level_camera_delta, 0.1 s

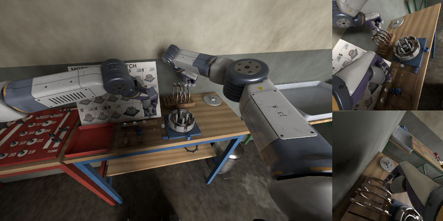R 129 344 620, 2 99 12, 98 -4 18, 0, tips 15 40 124, 17 52 126, 7 43 72, -10 40 64, -21 39 58. L -64 329 372, 0 100 1, -53 0 -85, 2, tips 15 -34 125, 16 -59 125, 7 -44 75, -10 -40 66, -21 -39 60. Base. Camera 1307, 0 65 76, 100 0 0

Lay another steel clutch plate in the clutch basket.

R500500500500500500501t501513495i502487495m500500497r500500497l501500497 L500500500500500500501t500500500i500500500m500500500r500500500l500500501
